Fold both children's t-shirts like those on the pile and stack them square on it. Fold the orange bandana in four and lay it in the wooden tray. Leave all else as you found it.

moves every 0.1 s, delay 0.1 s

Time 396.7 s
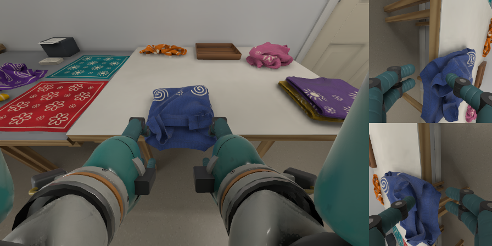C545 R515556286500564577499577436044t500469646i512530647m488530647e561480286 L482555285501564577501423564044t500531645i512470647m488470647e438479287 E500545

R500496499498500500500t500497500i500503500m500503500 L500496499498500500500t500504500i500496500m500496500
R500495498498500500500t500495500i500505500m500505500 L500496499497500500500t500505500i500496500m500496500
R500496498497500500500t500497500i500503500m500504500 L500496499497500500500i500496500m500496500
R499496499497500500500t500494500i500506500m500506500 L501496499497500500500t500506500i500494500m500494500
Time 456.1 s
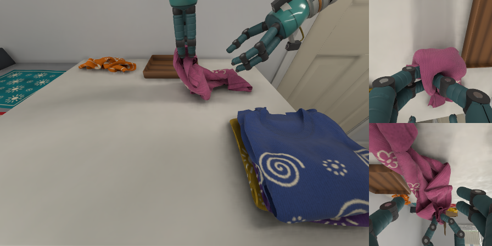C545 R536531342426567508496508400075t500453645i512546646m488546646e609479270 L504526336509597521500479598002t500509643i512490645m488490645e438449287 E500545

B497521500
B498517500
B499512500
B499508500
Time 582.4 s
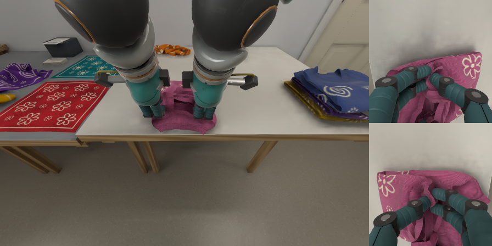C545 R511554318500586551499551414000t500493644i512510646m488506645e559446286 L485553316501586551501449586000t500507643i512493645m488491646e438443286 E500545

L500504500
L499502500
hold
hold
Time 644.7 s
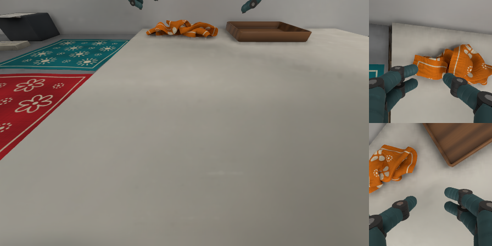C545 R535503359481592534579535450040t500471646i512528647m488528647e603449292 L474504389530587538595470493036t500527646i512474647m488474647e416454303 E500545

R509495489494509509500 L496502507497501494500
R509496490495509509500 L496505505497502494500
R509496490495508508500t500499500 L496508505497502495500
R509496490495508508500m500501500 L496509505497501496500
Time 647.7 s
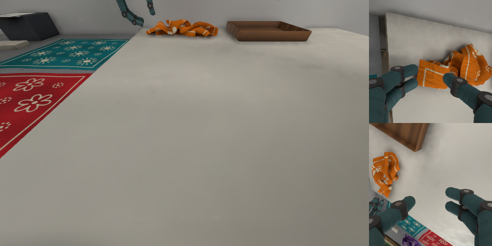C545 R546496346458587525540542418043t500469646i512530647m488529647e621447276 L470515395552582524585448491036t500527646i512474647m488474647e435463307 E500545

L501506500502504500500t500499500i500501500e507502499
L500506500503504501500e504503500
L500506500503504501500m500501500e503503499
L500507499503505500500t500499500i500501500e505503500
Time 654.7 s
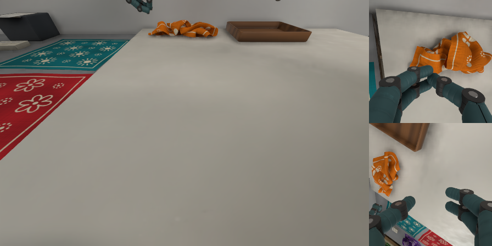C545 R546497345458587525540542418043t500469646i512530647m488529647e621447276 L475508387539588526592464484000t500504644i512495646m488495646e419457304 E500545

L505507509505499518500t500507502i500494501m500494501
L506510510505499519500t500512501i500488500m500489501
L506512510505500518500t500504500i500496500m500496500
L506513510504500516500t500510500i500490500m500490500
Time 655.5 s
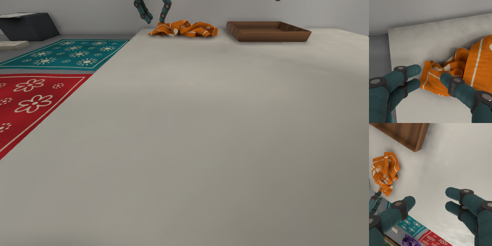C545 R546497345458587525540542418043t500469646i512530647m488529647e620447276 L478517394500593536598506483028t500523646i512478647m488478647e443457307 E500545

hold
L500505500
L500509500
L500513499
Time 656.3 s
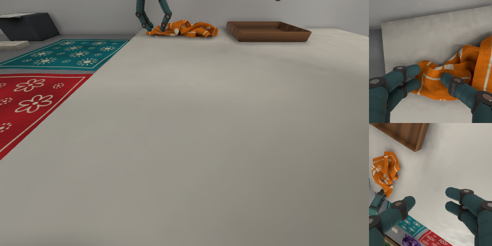C545 R546497345458587525540542418043t500469646i512530647m488529647e621447276 L478525394501593536598506483029t500523646i512477647m488477647e444461307 E500545

hold
Lt500501500
hold
Lt500502500
Lt500498499i500503499m500502499
Lt500493498i500506498m500506498
L500502500t500488496i500510497m500509497
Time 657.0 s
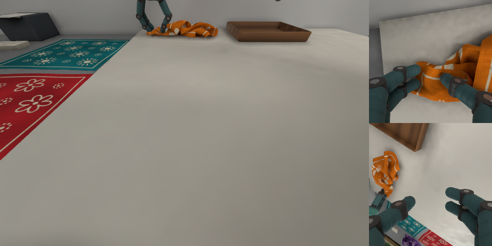C545 R546497345458587525540542418043t500469646i512530647m488529647e621447276 L478525394501593536598506483027t500522645i512479646m488478646e444461307 E500545

Lt500489497m500509498
Lt500492498i500507499m500507499
hold
Lt500495499i500505499m500505499
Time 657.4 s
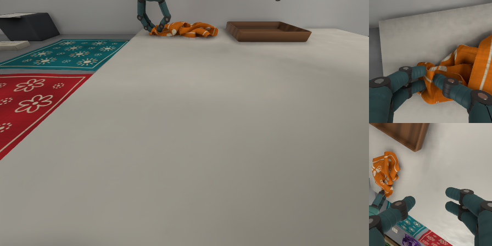C545 R546497345458587525540542418043t500469646i512530647m488529647e621447276 L478525394500593536598506483008t500511642i512487644m488486644e444461307 E500545

Lt500496500
Lt500495499i500505499m500505499
Li500504499
Lt500496499i500504499m500505499
Lt500495499i500505499
Lm500505499
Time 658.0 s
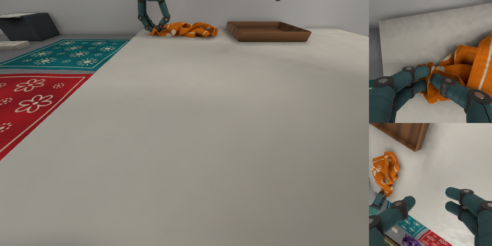C545 R546497345458587525540542419043t500469646i512530647m488529647e621447276 L478525394500593536598506483001t500508642i512491644m488490644e444461307 E500545

Lm500505499
Lt500494498i500506498m500506499
hold
Lm500506498
L500502501t500493497i500507498m500507498
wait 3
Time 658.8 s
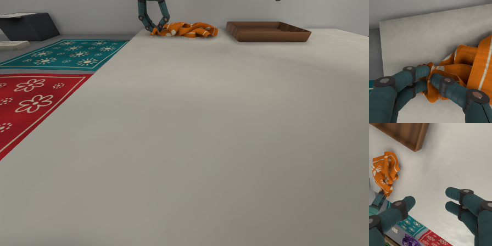C545 R546497345458587525540542419043t500469646i512530647m488529647e621447276 L478525394500593536598506483000t500508643i512491645m488491645e445461307 E500545

L500495499i500507497
L500488499t500492497
L500483498
L500481496500500499500
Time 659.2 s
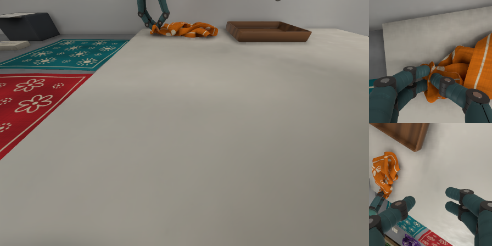C545 R546497345458587525540542418043t500469646i512530647m488529647e621447276 L478521394500593536598506483000t500508643i512491645m488491645e443458307 E500545

L499482495500498496500i500508497m500507497
L499483494499495493500
L499484492498495492500
L500485490499495492500
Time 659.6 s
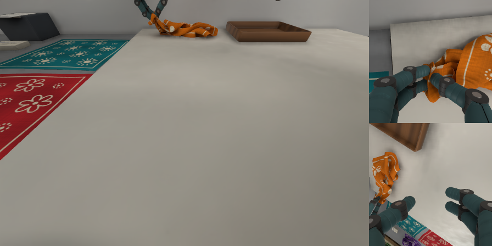C545 R546497345458587525540542419043t500469646i512530647m488529647e621447276 L478514391505593535599499487000t500508643i512491646m488491645e437454307 E500545

L500489489499495493500
L500492490499496494500
L499495491499497495500
L499497491499497496500
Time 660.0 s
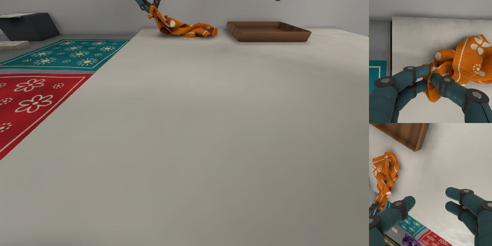C545 R546497345458587525540542419043t500469646i512530647m488529647e621447276 L478509387512593535599489494000t500508643i512491646m488492645e428451306 E500545

L500499495499498497500
hold
L500500500
hold
R500499500 L500499500
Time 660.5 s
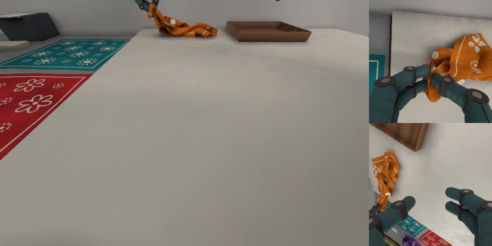C545 R546497345458587525540542418043t500469646i512530647m488529647e621447276 L478508385514593534599486497000t500508643i512491646m488492645e424451305 E500545

R500493500501500500500e500495499 L500492501e502491499
R500483500e499487497 L500481501501500500500e503482497
R500474500501500500500e498478496 L500471500502500500500e504477494
R500469500501500500500e497472495 L500468500e507473493
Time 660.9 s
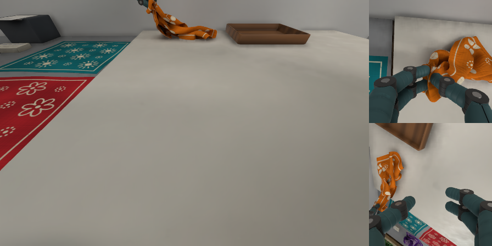C545 R546494345458587526540543419043t500469646i512530647m488529647e621448275 L478505385514592535599486496000t500508643i512491646m488492645e425450304 E500545

R500475499e497475495 L500475500501500500500e509477493
R500479499500500500500e496476495 L500480500e510479492
R500479500e495475494 L500478500e513478491
R500482500e494476494 L500482499500500501500e517482490
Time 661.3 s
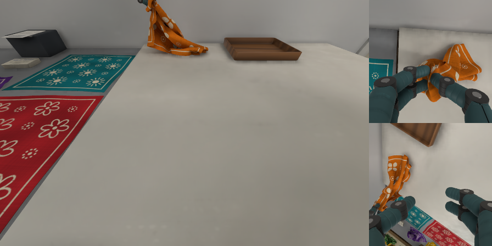C545 R546494343458587527540544420043t500469646i512530647m488529647e619448271 L478505383515592537599486496000t500508643i512491646m488492645e428451299 E500545

R500487500e492479495 L500487499499500501500e523487489
R500496501499500500500e491484495 L499497499e532494488
R500506501498500500500e493494498 L499509500498500500500
R501508500 L500510500
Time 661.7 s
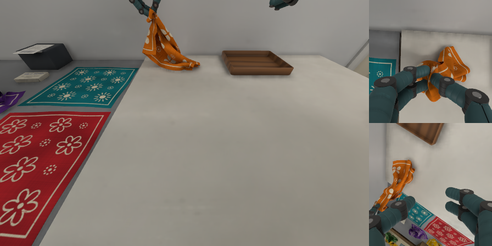C545 R546501343458587527540544419043t500469646i512530647m488529647e616451268 L478512382514592536599486496000t500508643i512491646m488492645e439457293 E500545

hold
hold
R499494500
hold
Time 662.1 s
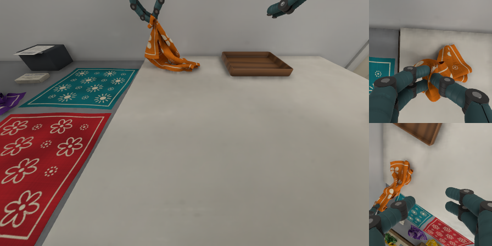C545 R546503343458587526540543419044t500469646i512530647m488529647e615451268 L478515382514593534599486496000t500508643i512491646m488492645e442458292 E500545

L500498499
R500500498499501501500 L501492495500498498500
R500500495498501502500t500499500i500501500m500501500 L501486490500496497500
R500501494498501503500 L502484487499496497500
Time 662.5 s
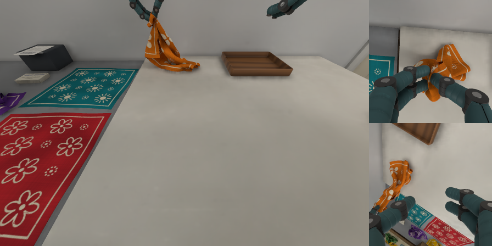C545 R546504342458587525538542418044t500469646i512530647m488529647e615451268 L478513380515593534599484498000t500508643i512491646m488492645e439457292 E500545

R501501494498502504500m500502500 L502485487499496496500
R501502494497502504500i500501500m500501500 L503484487499496496500
R500502494497501503500 L502483486500496496500
R500502494497501503500 L502482484500495496500
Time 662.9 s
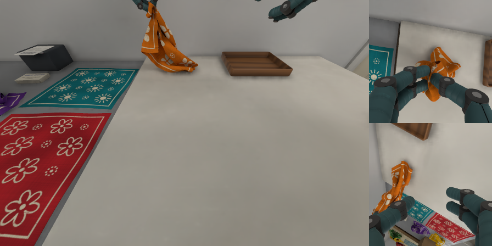C545 R546505339454586523534541415045t500468646i512531647m488531647e617452266 L479506374517592535598480505000t500508643i512491645m488492645e429452291 E500545

R500502493497502504500t500499500i500501500m500501500 L502482483499495495500
R501503492497502505500 L503481483499495495500
R501503492496502505500t500498500i500501500m500502500 L504480482499494495500
R500503492496502505500i500501500m500501500 L504479481499493495500
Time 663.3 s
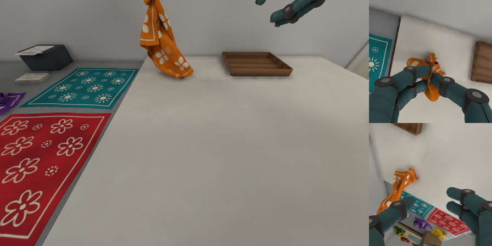C545 R546506336449583520529539413047t500468645i512531647m488531647e619454264 L480498367521591536595473513000t500508643i512491645m488492645e421446289 E500545

R500503491496503505500i500501500m500501500 L503478480499493494500
R501504490496503505500i500501500m500501500 L503478479499494494500
R500504491496502506500t500499500i500502500 L504477479499493494500
R500504490495502506500i500501500m500501500 L505477478499493493500
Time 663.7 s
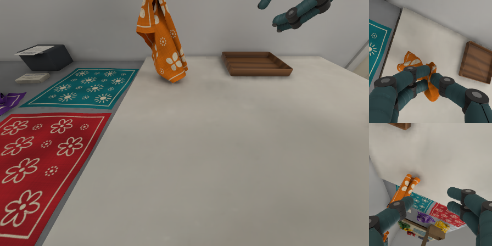C545 R546508332443580517523535409049t500466645i512532647m488532647e622455262 L481488358524590537591466523000t500508643i512491645m488492645e413440285 E500545

R501504490495503506500t500499500i500501500m500501500 L505477477498493493500
R501504490496503506500t500499500i500501500m500501500 L504477477498492493500
R500504489496502506500t500499500m500502500 L504477477499492494500
R500504489495502506500t500499500i500501500 L504478477499492493500
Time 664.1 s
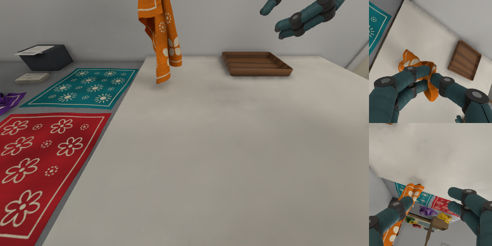C545 R546509327436576514516531406051t500466645i512533647m488533647e624457258 L483478348529588539584457534000t500508643i512491645m488492645e407435281 E500545

R501505489495503506500t500499500i500502500 L505479478498492493500t500492496e490487489
R501505490495503506500t500499500 L505480478496492493500e492488490
R501504490495503506500t500498500m500501500 L505479478496492492500e492489490
R500504490496503506500 L504480479496492492500
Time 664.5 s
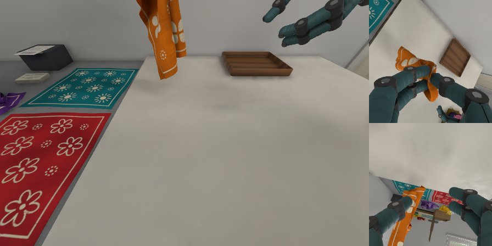C545 R546511323430570511509525404053t500465645i512535647m488534647e627459255 L485469338533586540574450546000t500508643i512491645m488492645e403429276 E500545

R500504490496502506500i500501500m500501500 L504482480496493492500
R500504490496502506500m500501500 L504483481497493493500
R500504491496502505500t500499500i500501500m500502500 L504485482497493493500
R501504492496502505500i500501500 L503486483496493494500
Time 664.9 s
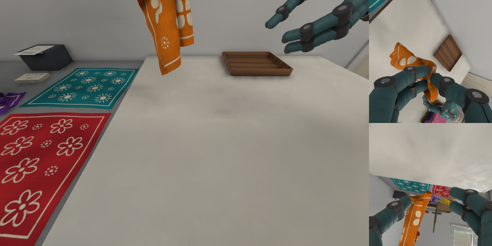C545 R545513318424564510504520402055t500463645i512535646m488535647e629461251 L487461329538584539562445556000t500508643i512491645m488492645e399426272 E500545

R500503492496502505500m500501500 L503486484496494494500
R500503492497502504500 L503487485497495494500
R500503493497502504500t500499500i500501500m500501500 L503489486498495495500
R501503493497502504500 L503490487498495495500
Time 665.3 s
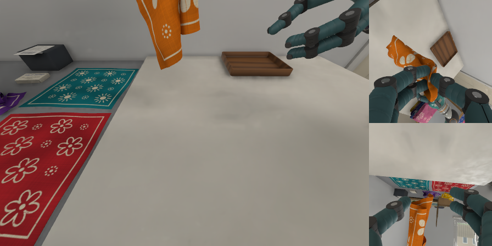C545 R545514315420560509499514401056t500463645i512536646m488536647e631463248 L488455322542582539551443565000t500508643i512492645m488492645e397423269 E500545

R501503494497501504500i500501500 L503490487498495495500
R500503494497501503500 L503491488498495495500
R499502494497502503500t500499500i500501500m500501500 L503492489498496496500
R500502494498502503500 L502492490498496496500
